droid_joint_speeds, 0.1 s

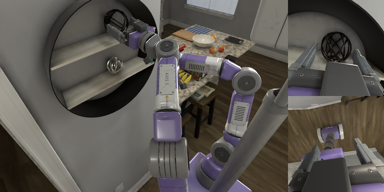R joints 2 7 21 94 -21 86 22, 384 -174 1375, 0 0 -100, 0 -100 0, 94. L joints -56 13 -6 72 -94 48 70, 500 2 1766, 99 0 14, 0 -100 0, 94. Torso joints 405. Camera -29 392 2006, 54 -51 -67, -69 -72 -1

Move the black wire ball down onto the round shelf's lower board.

[0.00, 0.01, 0.00, -0.01, 0.00, 0.00, 0.00, 0.00, 0.17, 0.23, -0.04, -0.31, 0.12, -0.20, -0.09, 0.00, 0.000]
